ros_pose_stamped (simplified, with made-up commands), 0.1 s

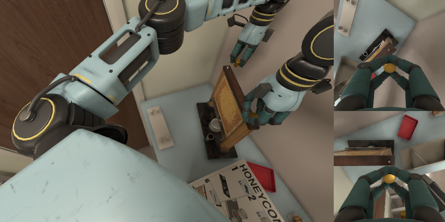R 405 -14 1205, 0 0 -100, -73 -68 0, 0, tips 19 -5 130, 19 6 131, -19 6 130, -19 -6 130. L 611 119 1204, -1 0 -100, 100 -3 -1, 0, tips 19 5 130, 19 -6 131, -19 -5 131, -19 6 131. Base. Camera 109 46 1519, 42 36 -84, 65 -76 0
right_pose: {position: {x: 0.4051, y: -0.0145, z: 1.2051}, orientation: {x: -0.918, y: 0.398, z: 0.000, w: 0.000}}
right_gripper: {position: 0.0000}
right_thumb: {thumb_x: 0.0189, thumb_y: -0.0047, thumb_z: 0.1301}
right_index: {index_x: 0.0186, index_y: 0.0063, index_z: 0.1306}
right_middle: {middle_x: -0.0186, middle_y: 0.0056, middle_z: 0.1304}
right_ring: {ring_x: -0.0186, ring_y: -0.0055, ring_z: 0.1302}
left_pose: {position: {x: 0.6114, y: 0.1190, z: 1.2037}, orientation: {x: -0.716, y: -0.698, z: 0.002, w: 0.002}}
left_gripper: {position: 0.0000}
left_thumb: {thumb_x: 0.0191, thumb_y: 0.0052, thumb_z: 0.1302}
left_index: {index_x: 0.0186, index_y: -0.0055, index_z: 0.1312}
left_middle: {middle_x: -0.0186, middle_y: -0.0045, middle_z: 0.1307}
left_ring: {ring_x: -0.0186, ring_y: 0.0065, ring_z: 0.1305}
base: {forward: 0.0000, left: 0.0000, turn_left: 0.000}

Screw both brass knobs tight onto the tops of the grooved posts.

right_pose: {position: {x: 0.4055, y: -0.0142, z: 1.2050}, orientation: {x: -0.917, y: 0.398, z: 0.000, w: 0.000}}
right_gripper: {position: 0.0002}
right_thumb: {thumb_x: 0.0189, thumb_y: 0.0069, thumb_z: 0.1248}
right_index: {index_x: 0.0186, index_y: -0.0124, index_z: 0.1209}
right_middle: {middle_x: -0.0186, middle_y: -0.0121, middle_z: 0.1209}
right_ring: {ring_x: -0.0186, ring_y: 0.0122, ring_z: 0.1207}
left_pose: {position: {x: 0.6108, y: 0.1194, z: 1.2033}, orientation: {x: -0.716, y: -0.698, z: 0.001, w: 0.002}}
left_thumb: {thumb_x: 0.0190, thumb_y: -0.0065, thumb_z: 0.1241}
left_index: {index_x: 0.0186, index_y: 0.0147, index_z: 0.1197}
left_middle: {middle_x: -0.0186, middle_y: 0.0145, middle_z: 0.1193}
left_ring: {ring_x: -0.0186, ring_y: -0.0118, ring_z: 0.1200}
base: {forward: -0.0001, left: 0.0001, turn_left: 0.000}
